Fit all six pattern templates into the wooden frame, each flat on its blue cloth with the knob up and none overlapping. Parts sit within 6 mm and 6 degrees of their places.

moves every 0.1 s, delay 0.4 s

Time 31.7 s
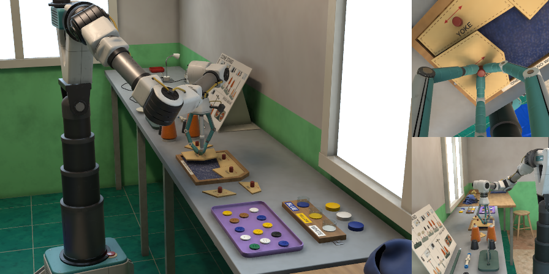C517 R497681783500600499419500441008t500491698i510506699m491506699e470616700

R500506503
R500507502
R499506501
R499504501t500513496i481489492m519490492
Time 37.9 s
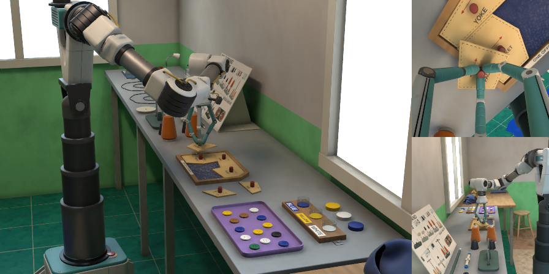C517 R498676789500600500407500463007t500492698i508505699m489507699e476608700

R506503433500513500500
R505508445500511500500
R503511460499508500500t500516494i475488488m526485487
R502511475
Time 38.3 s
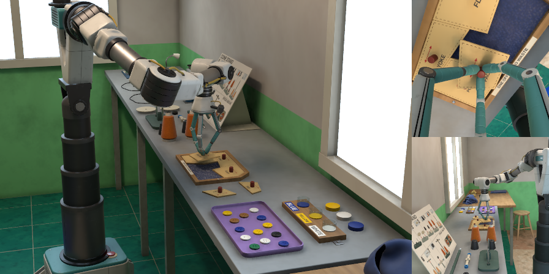C517 R501677766499600500403499477007t500492698i508505699m489507699e467596684

R501508486
R500504494500501499500
hold
hold
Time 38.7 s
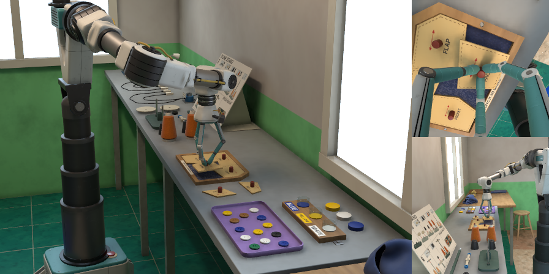C517 R503680744499600500400499491007t500492698i508505699m489507699e459579672

hold
hold
hold
R498499502
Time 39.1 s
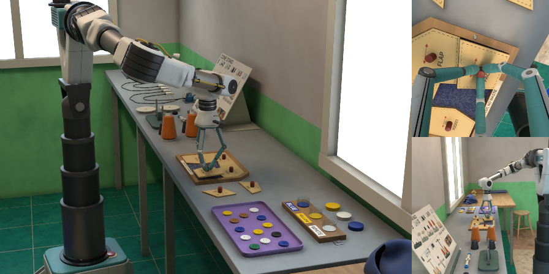C517 R503681742500600500400500492007t500492698i508505699m489506699e458578672

hold
Ri474489488m526486487
hold
R499499501
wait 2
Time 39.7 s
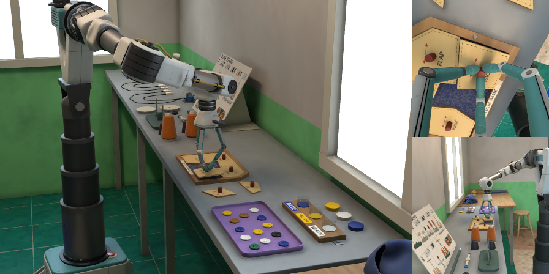C517 R503682742500600500400500492007t500492698i508505699m489506699e458578672

R501501500500500503500
R503503500500500505500
R503505500500500505500
R501506501
R499505501t499515495m527487487
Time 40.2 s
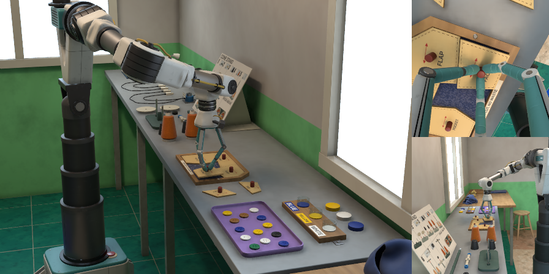C517 R503682742500600500400500492007t500492698i508506699m489507699e458579672

R499504501t500511496i480491491m521490491
Rt500504499i493497498m507496498
R499501501t500499500i500501500m499500500
Ri501501500
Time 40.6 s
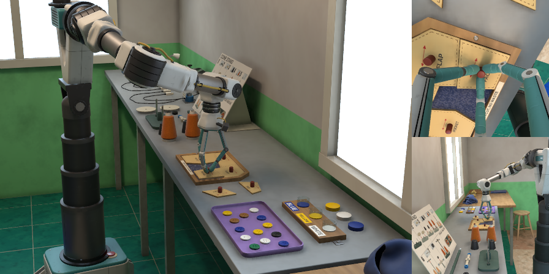C517 R504684742494600500400494492007t500492698i508506699m489507699e459582673

Rt500498500i501501500m499501500
Rt500498500i502501500m499501500
Rt500494500i506503500m495503500
Rt500493500
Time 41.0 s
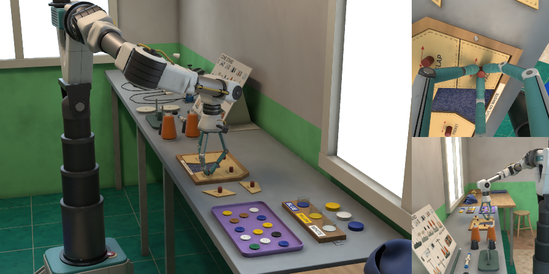C517 R504685742494600500400494492011t500490699i509506699m487507699e459583674

Rt500494501m497501500
R499497500m500499500
R499489500i501500500m501499500
R499481499t500499500
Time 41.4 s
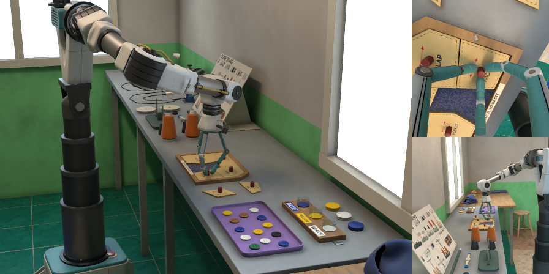C517 R504685742495600500400495492022t500484699i515509699m483510699e459583674

R501476494
R503478484500500499500
R506484469500499499500
R510489454500499498500
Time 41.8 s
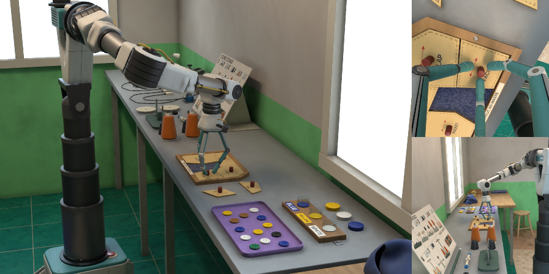C517 R504684742495600500400495492025t500481700i516510699m483509699e459583674

R513494440500498497500
R515498434500498497500
R514502439500498497500
R512504452500498497500
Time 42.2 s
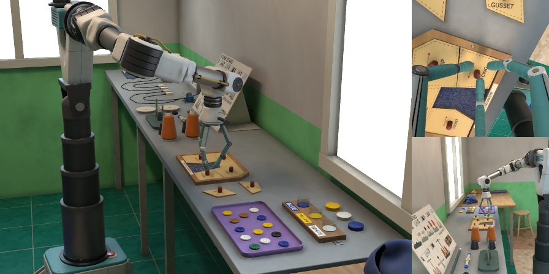C517 R506677733496600500400496492026t500481699i516510699m483509699e456571670

R508505468
R504504481
hold
R499500498
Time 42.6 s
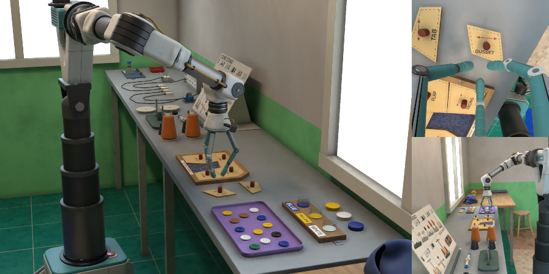C517 R512677712499600500401499489026t500481699i516510699m483509699e452556667

hold
hold
R498504501
R498510501
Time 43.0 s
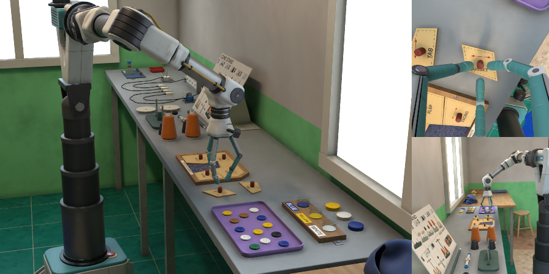C517 R513679707500600500401500489026t500481699i516510699m483509699e451555667

R498515500499500500500
R499517500t500503500i498498500m502499500
R499514501t500505500i496497500m504498500
R499510501m504498500
R499505501t500505500i496498500m504498500
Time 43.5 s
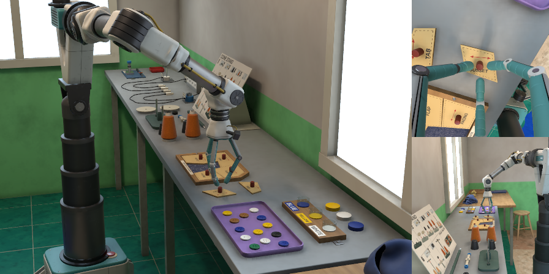C517 R513682707500600500401500489026t500481699i516510699m483509699e452557667

R499502501t500505500i496498500m504498500
Rt500505500i496498500m504498500
Rt500501500i496498500m504498500
Rt500504498i495497498m505497498
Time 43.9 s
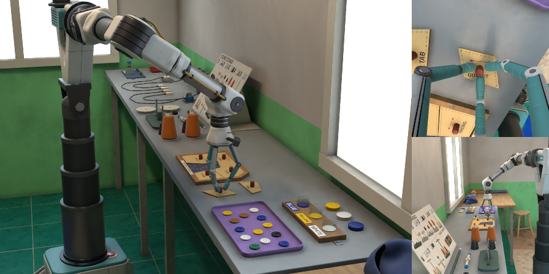C517 R513686707500600499401500489015t500486699i512507699m487507699e453561668

Rt500512495i485492493m514491493
Rt500519492i477487488m523486488
Rt500520492i475486488m525485488
R498496501
R498490501m525485488
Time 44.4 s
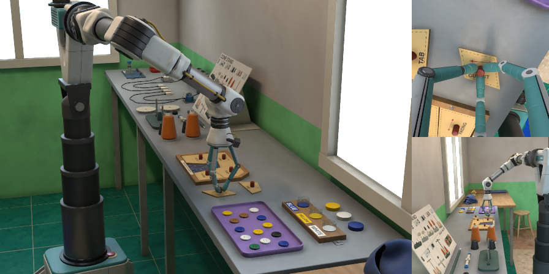C517 R513686707500600499401500489009t500489699i509505699m490506699e453561668

R498483504500498500500
R498478509500495500500
R496477521500487500500
R495478533500479500500
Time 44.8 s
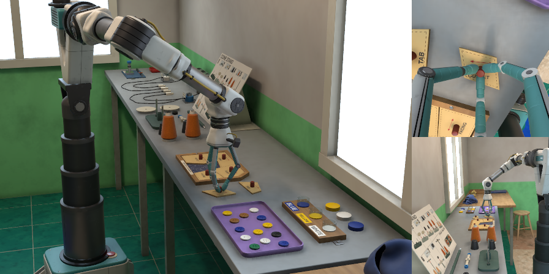C517 R513686707500600499401500489008t500491698i509505699m490506699e453561668

R493483549501469500500
R491489562501461500500
R490495571501455500500
R490498574500452500500
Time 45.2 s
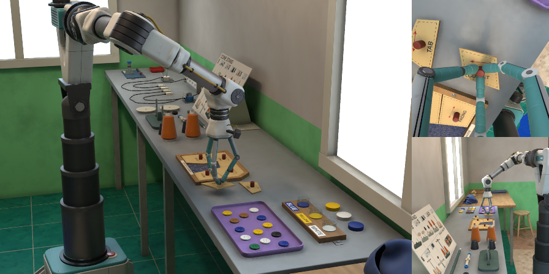C517 R512679713500600499403500476008t500491698i509505699m490506699e452558668

R490499574500452500500
R490501574500453500500
R491504567500457500500
R492509556500464500500
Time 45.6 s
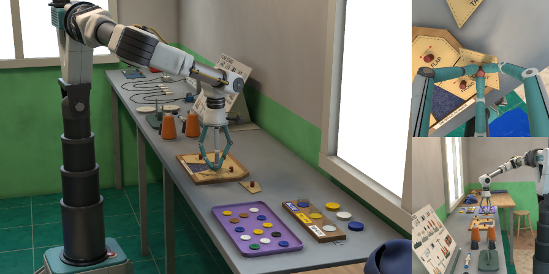C517 R509676735500600500426500433008t500491698i509505699m490506699e457573670

R494511540500474499500
R495511526500483499500
R497508514500491499500
hold
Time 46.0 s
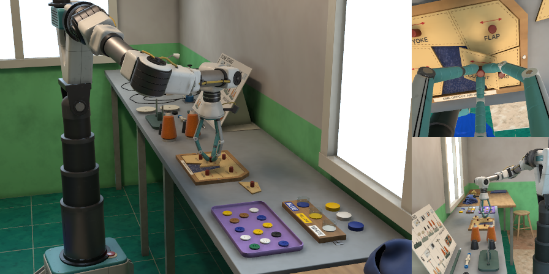C517 R507678758500600500470500405008t500491698i509505699m490506699e465593681

R499501502
hold
R498499501
hold
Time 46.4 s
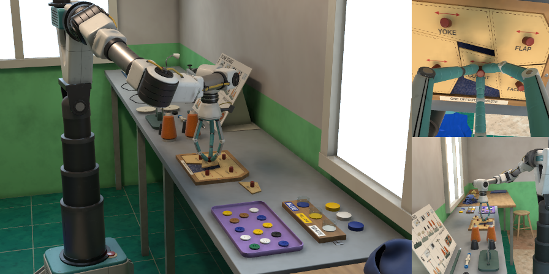C517 R506681765500600500485500401008t500491698i509505699m490506699e467599685

hold
R499501502499499501500
R500503502499498502500
R500506503499498501500
R500507502
R502506501
R503504501t500513495i481490491m520488491
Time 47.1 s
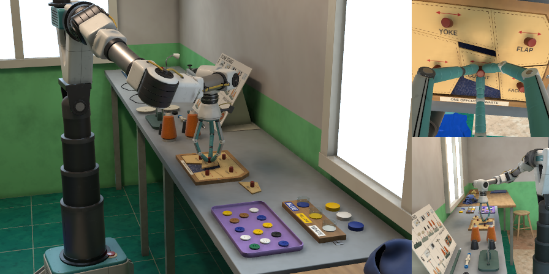C517 R506682765500600500485500401008t500491698i509505699m490506699e468600686

R503502502t500505499i494496498m507496498
R501501502t500499500i501500500m499500500
Rt500499500i501501500m499501500
Rt500498500i501501500m499501500
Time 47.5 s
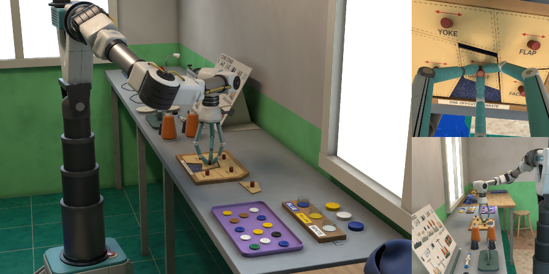C517 R506685765499600499487499401008t500491698i509505699m490506699e468601687

Rt500498500i502501500m499501500
R499499500t500494500i506503500m495502500
Rt500494500m495502500
Rm497502500
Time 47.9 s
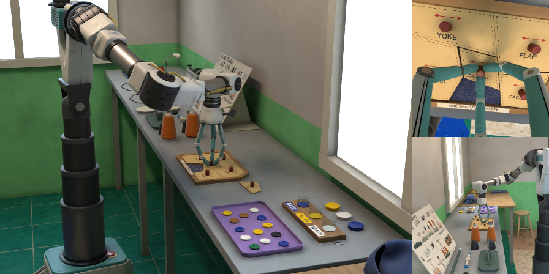C517 R507685766499600499487499401013t500488699i511506699m488507699e468602688

Rt500498501m499501500
hold
hold
R499498500
hold
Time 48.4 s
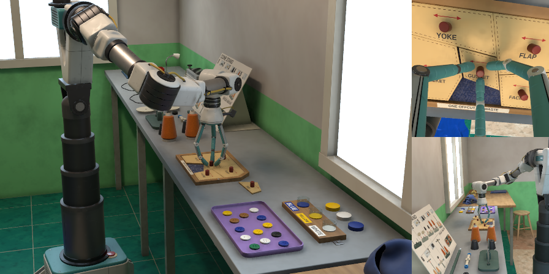C517 R507685766499600499487499401025t500481700i516509699m483510700e468602688

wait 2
R499491501
R499483500
R502477496
R506477490
R514482479500501500500
R521488468500502500500
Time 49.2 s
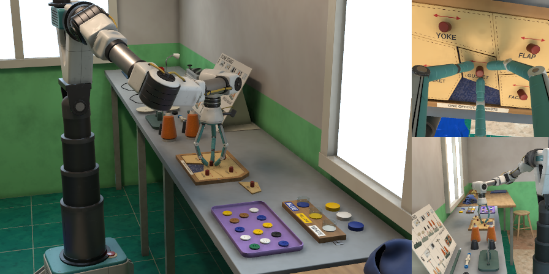C517 R507684766499600499487499401025t500481700i516509699m483510700e468601687

R529493456500503500500
R535496447500503500500
R539498442500504500500
R540499440500504499500
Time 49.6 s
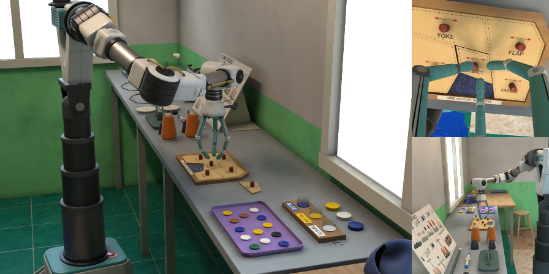C517 R511677761499600499486499401025t500481700i516509699m483510700e467595684

R540498441500504499500
R538499444500504499500
R532501452500503499500
R525504462500502499500
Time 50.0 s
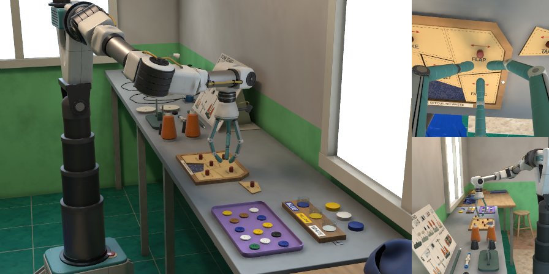C517 R521676746499600499483499401025t500481700i516509699m483510700e465589679

R516505474500502499500
R510505484
hold
hold
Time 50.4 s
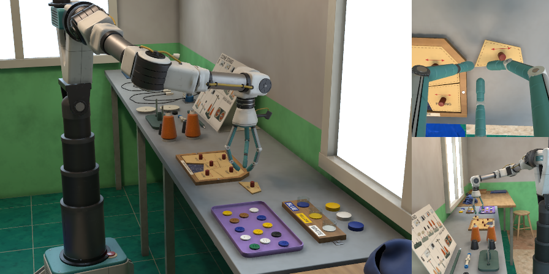C517 R536677725499600500478500402025t500481700i516509699m483510700e463585677

hold
hold
hold
R499504500
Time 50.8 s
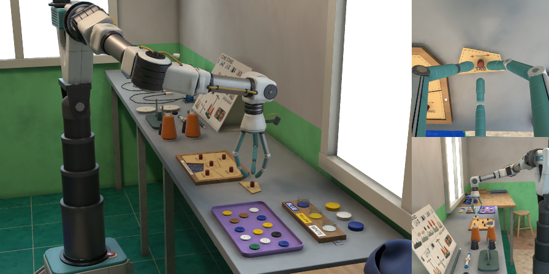C517 R540679719499600500477500403025t500481700i516509699m483510700e463586677

R499509500
R498515500
R499517500t500503500i498499500m502498500
R498514500t500506500i496498500m504497500
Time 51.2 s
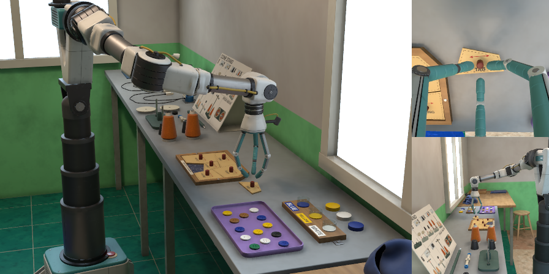C517 R540679719500600500477500403025t500481700i516509699m483510700e463586677

R499510500m504497500
R499505501t500506500i496498500m505498500
Rt500506500i496498500m505498500
Rt500506500i496498500m505498500
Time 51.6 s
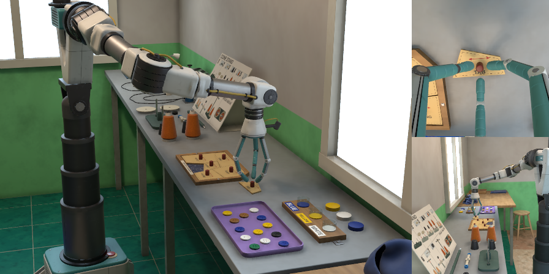C517 R540684719500600500477500403022t500483700i516509699m484509700e464588678

Rt500502499i499499499m501499499
Rt500508496i490494496m511493495
Rt500516493i480488491m520488490
Rt500520491i474485488m526485487
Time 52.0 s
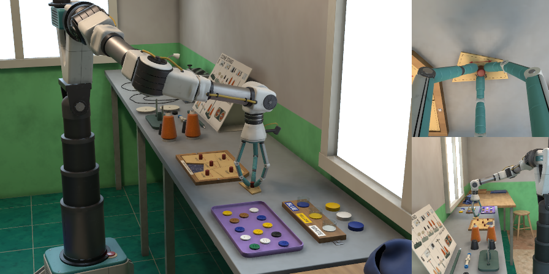C517 R540686719500600500477500403011t500490700i511507700m489507700e464589678

Rm525485488
R498495501
R498490500t500518493
R496483503500500499500m525485488
R492478507
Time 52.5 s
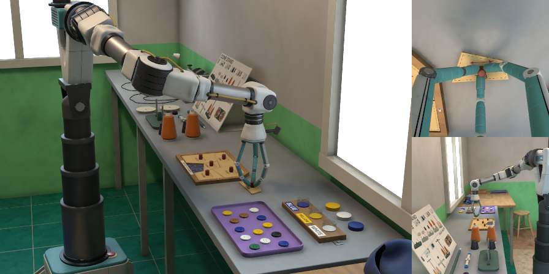C517 R540686719500600500477500403008t500492698i510506699m491506699e464589678

R484476515
R473478525499501500500
R461483536499502500500
R450490546500503501500
